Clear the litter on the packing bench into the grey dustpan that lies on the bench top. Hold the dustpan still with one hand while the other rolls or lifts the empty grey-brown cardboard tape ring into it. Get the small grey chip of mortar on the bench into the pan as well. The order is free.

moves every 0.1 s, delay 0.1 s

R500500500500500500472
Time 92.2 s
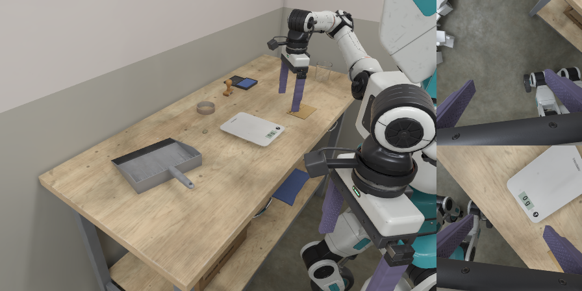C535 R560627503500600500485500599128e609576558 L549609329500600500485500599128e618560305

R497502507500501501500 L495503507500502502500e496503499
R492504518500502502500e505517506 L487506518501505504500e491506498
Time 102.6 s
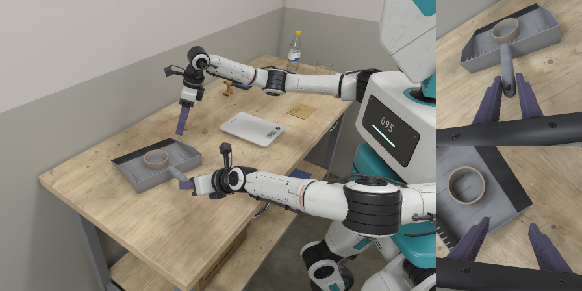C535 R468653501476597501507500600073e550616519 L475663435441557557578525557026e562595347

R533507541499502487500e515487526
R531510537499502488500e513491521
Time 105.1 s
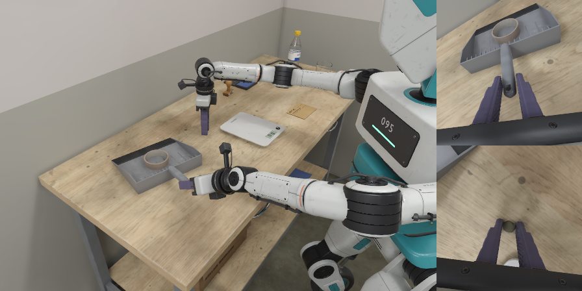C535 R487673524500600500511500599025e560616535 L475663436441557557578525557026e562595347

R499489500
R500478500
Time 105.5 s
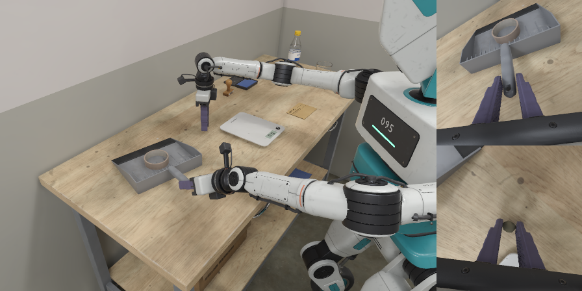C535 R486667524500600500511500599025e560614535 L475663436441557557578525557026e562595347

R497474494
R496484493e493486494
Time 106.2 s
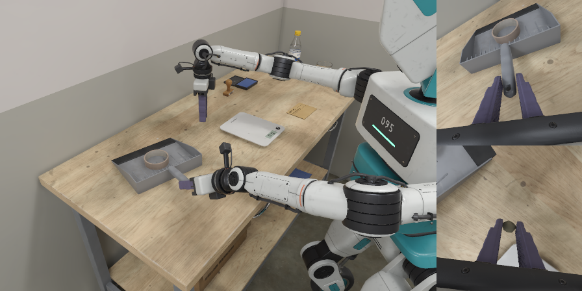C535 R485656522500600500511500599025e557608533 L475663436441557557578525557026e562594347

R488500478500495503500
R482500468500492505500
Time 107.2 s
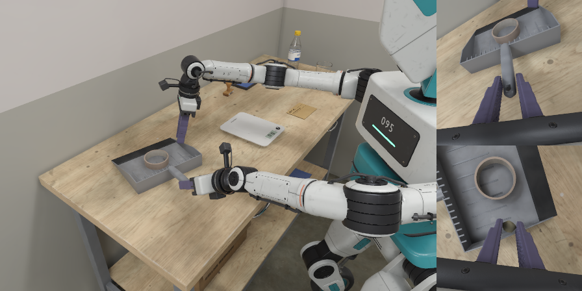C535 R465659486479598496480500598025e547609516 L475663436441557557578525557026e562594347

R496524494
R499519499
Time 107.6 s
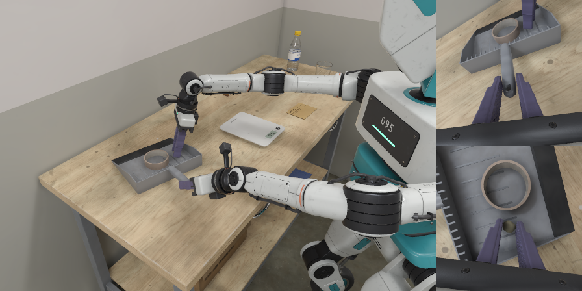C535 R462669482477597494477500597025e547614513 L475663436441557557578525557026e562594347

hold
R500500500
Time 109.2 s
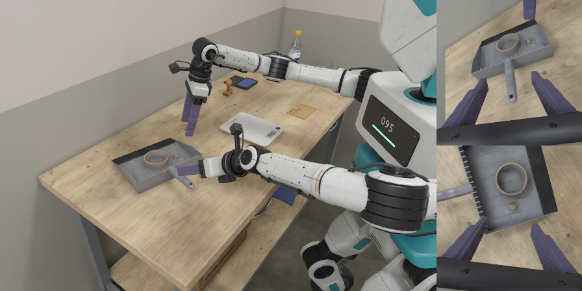C535 R473641482476597495477500597081e550604521 L482645434440557556578526557080e566585341

L522476492e514478486
L515485494e510488489
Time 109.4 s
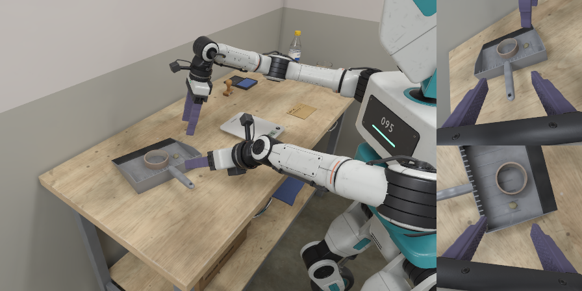C535 R474641482476597494477500597081e550604521 L488638432440557556578526557080e570579337

L508493498
hold
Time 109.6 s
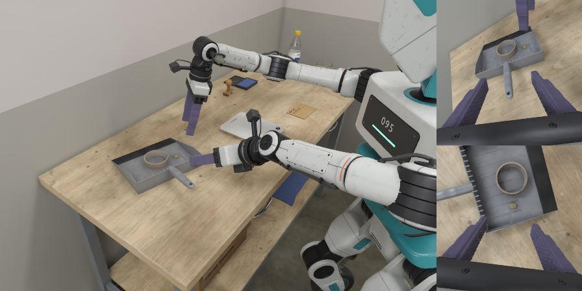C535 R474641482476597494477500597081e550604521 L490635431440557556578526557080e572576335

hold
hold
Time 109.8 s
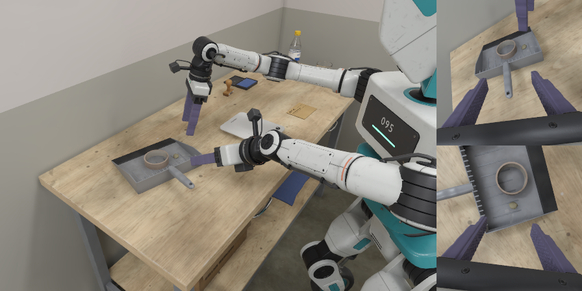C535 R473641482477597494477500597081e550604521 L491635431440557556578526557080e572576334

hold
hold
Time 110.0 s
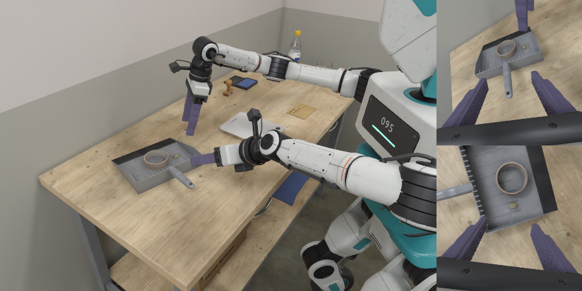C535 R473641482477597494477500597081e550604521 L491635431440557557578526557080e572576334

hold
L500500500
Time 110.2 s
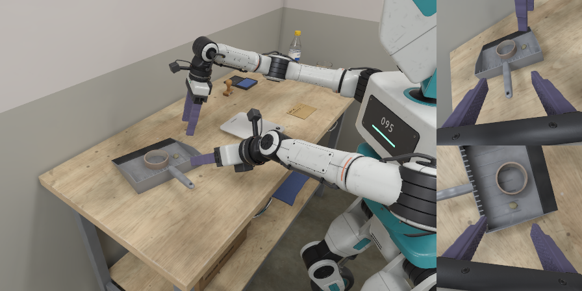C535 R473641482477597494477500597081e550604521 L491635431440557557578526557080e572576334

hold
hold
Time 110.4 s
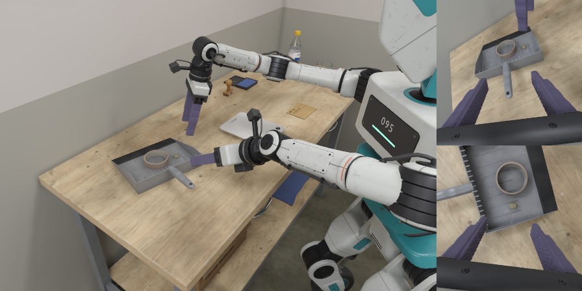C535 R473641482477597494477500597081e550604521 L491636431440557557578526557080e572576334

done
